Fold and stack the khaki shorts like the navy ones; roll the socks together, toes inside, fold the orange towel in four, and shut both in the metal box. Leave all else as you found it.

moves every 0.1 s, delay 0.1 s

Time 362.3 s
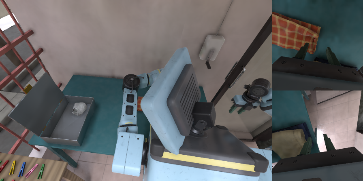C548 R650668367500600500599500487039e698644315 L565693410496600500600504497060e493633387

hold
hold
L494495509500500500496e493493509
L488489518499500500492
L485485522499500499500
L484487522499501500496
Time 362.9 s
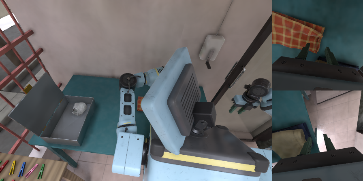C548 R650668367500600500599500487039e698643315 L558690409497600500600503497052e488631387

L485487522
L484488524499500500496
L483489525e477494523
L482490526499501500496e476494522
L482491526
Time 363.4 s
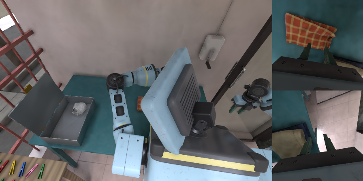C548 R650668367500600500599500487039e698644315 L543683408499600500600501496040e472628383

L481492528500500500496
L481494529499500499500
L480495530499500500496
L478495532
L477495534500501500495e465502520
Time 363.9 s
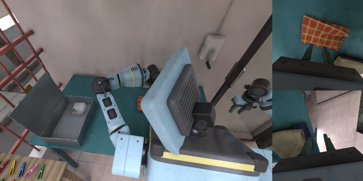C548 R650668367500600500599500487039e698644315 L524679406501600500600499495032e455629376

L475495536499501499500e463502518
L474496538499500500495e462506517
L474496539e462508515
L474496539499500500496e460508513
L473496540
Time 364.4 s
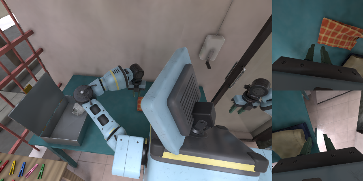C548 R650668367500600500599500487039e698644315 L499677403502600500600498495018e436631363

L473496540500500500496
L473497541500500500500
L474497539499501500496
L474497538
L474498538500500500500
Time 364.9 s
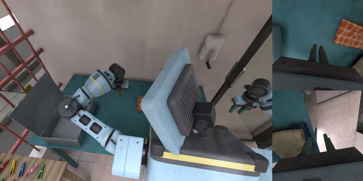C548 R650668367500600500599500487039e698644315 L473675401505600499600495494010e422638346

L475499537499500499500
L476499535
L477499534
L479499532499500500497
L480501529
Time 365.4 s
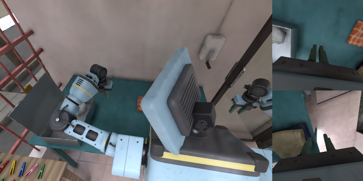C548 R650668367500600500599500487039e698644315 L449674398506600500600494494010e415643333

L481502528499500500500
L482504526499500499500
L482505526498500499495
L483507525498501499500
L483509524
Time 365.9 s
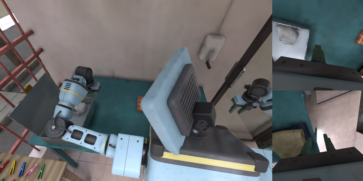C548 R650668367500600500599500487039e698644315 L431676396510599499599490493000e413646326

L483510524498500499500
L484510523498500499500
L485511521498501499500
L487511519498501499500
L492507512
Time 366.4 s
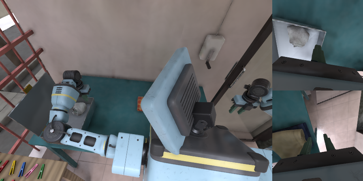C548 R650668367500600500599500487039e698644315 L416682394515599499599485492000e412648321

L497502504
hold
hold
L500511499
L499522499
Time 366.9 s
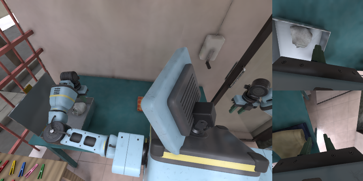C548 R650668367500600500599500487039e698644315 L413683394515599499598485492000e412648321

L499526499
L499524499
L499522499
L499520500
L499518500
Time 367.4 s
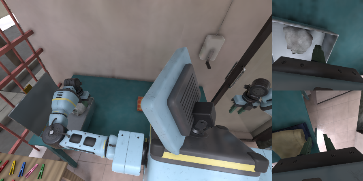C548 R650668367500600500599500487039e698644315 L413696393515599499598485492000e411649318

L500516500
L499515500
L499514500
L499513501
L499511501501500500500
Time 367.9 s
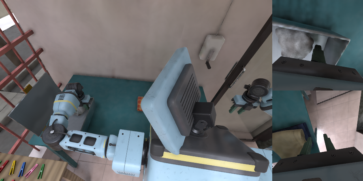C548 R650668367500600500599500487039e698644315 L413705393515599499598485492000e411650317

L499509501e500503499
L499506502501500501500e501503499
L499503504501500501500e501502499
L499500505502500501500
L497500507502500501500
